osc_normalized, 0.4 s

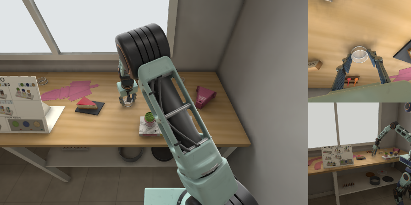R 599 298 891, 26 14 -95, -46 89 1, 58. Base. Camera -1 135 1534, 67 0 -74, 0 -100 0

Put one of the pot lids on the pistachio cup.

[-0.036, -0.031, 0.470, 0.002, -0.001, -0.038, 0.18, 0.000, 0.000, 0.000]
